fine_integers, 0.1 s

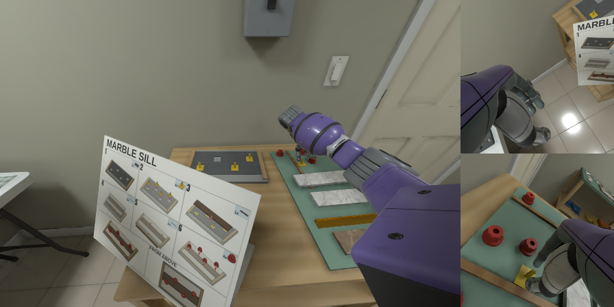R 446 -612 46, 0 0 -100, -52 -86 0, 9, tips 15 30 124, 15 64 125, 6 43 74, -10 40 66. L 559 292 423, -37 21 -91, -79 44 42, 30, tips 15 -24 125, 23 -69 125, 6 -69 125, -10 -40 66. Base. Head -33 36. Camera 172 -48 467, 67 -44 -59, -55 -83 0
44606,-61209,4584,30227,-8445,-25,876,1527,2990,12434,1530,6389,12548,646,4342,7378,-991,4025,6598,55905,29224,42305,14513,-24742,-5504,2976,1520,-2437,12458,2338,-6907,12495,592,-6920,12518,-1012,-4018,6582,0,0,0,-5836,6329

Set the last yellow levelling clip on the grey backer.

44607,-61224,3922,30212,-8443,7,899,1511,2952,12442,1515,6399,12539,640,4351,7365,-994,4039,6579,55859,29255,42345,14515,-24742,-5503,2969,1545,-2414,12472,2335,-6912,12493,589,-6937,12579,-1011,-4018,6591,-2,0,1,-5819,6330
